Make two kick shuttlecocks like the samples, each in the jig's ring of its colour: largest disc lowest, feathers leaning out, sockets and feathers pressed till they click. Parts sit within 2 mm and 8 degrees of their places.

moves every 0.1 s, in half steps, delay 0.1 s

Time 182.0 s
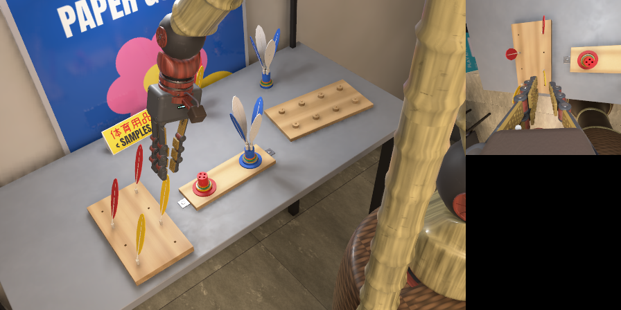C544 R456673422477596483577529557022e536534391

hold
hold
R500504497
R496512496
R492528494
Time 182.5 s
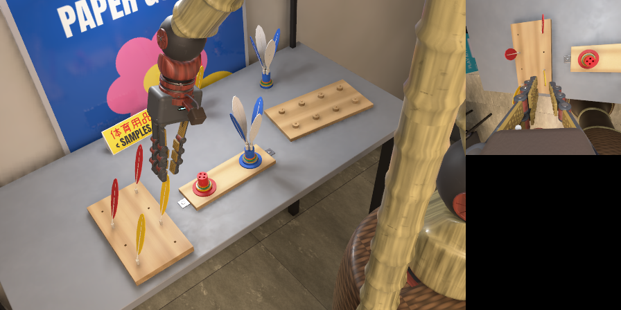C544 R456674422477596482577529557022e536535391

R487540493501500501500
R487550490
R489550489501500501478
R493538490
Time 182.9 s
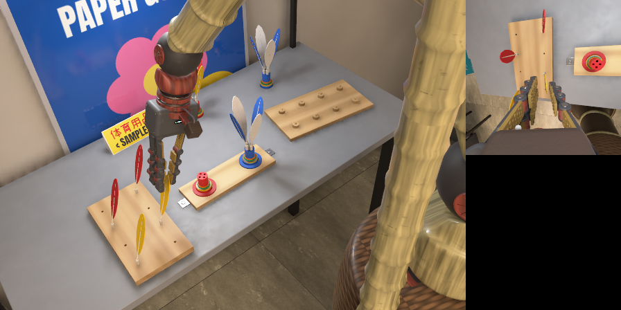C544 R454682421477596483577529557022e531539393

R497522494
R500506497
hold
hold
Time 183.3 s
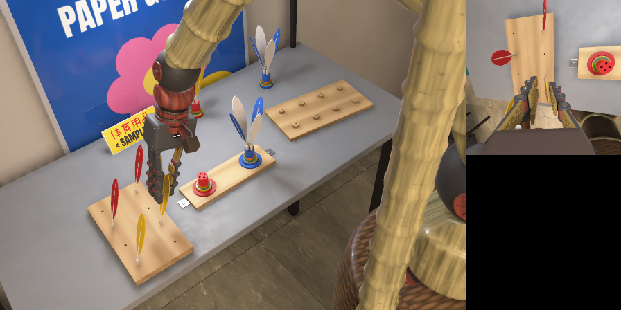C544 R452688420476596483577529557019e528542394

hold
hold
hold
hold
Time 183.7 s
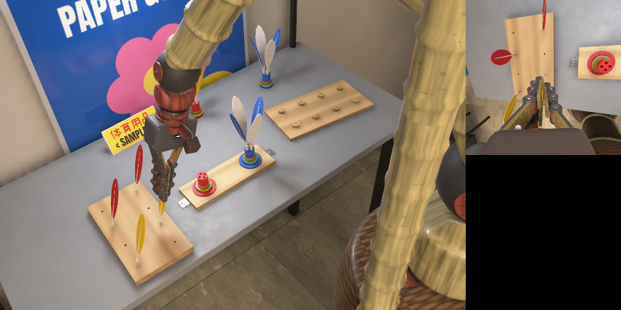C544 R452688420476596483577529557001e528542394

hold
R501492499
R501488499
R501478499
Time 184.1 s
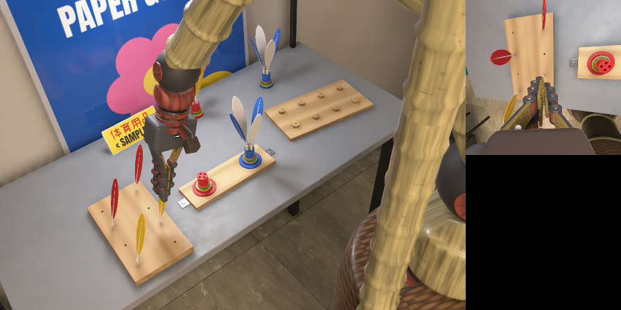C544 R452688420477596483577529557000e527542394

R504470499
R503464500
R503466500
R503474500
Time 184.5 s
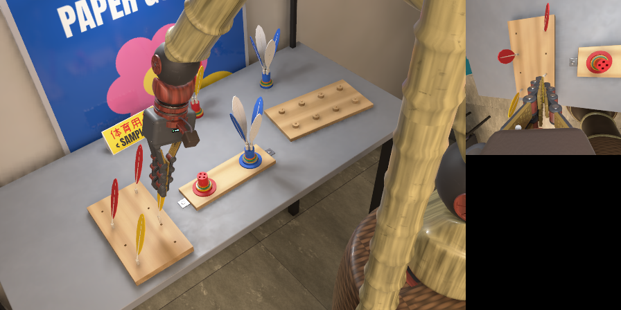C544 R452683420476596483577529557000e530539393

R503482497
hold
hold
hold
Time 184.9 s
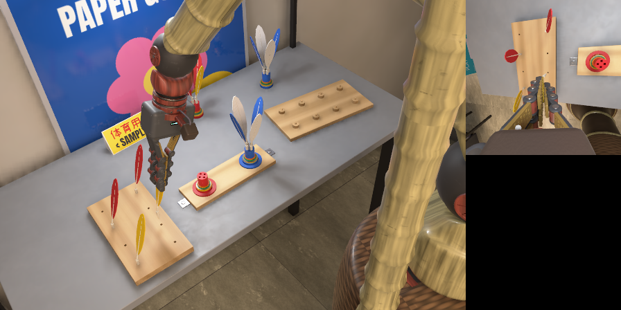C544 R452680420476596483577529557000e531538392

R510492507
R520488520
R535478539
R549472553
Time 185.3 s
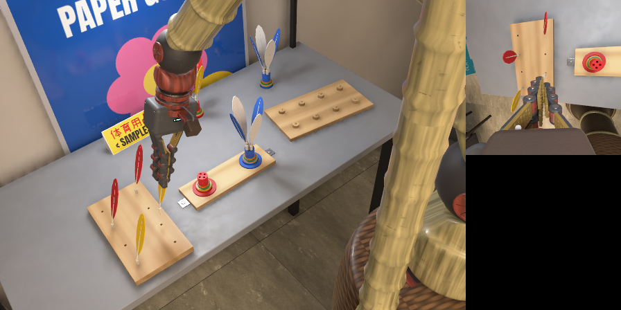C544 R454679422476596483577529557000e532537392

R560464567500498500500
R568462576
R568462579
R564468574
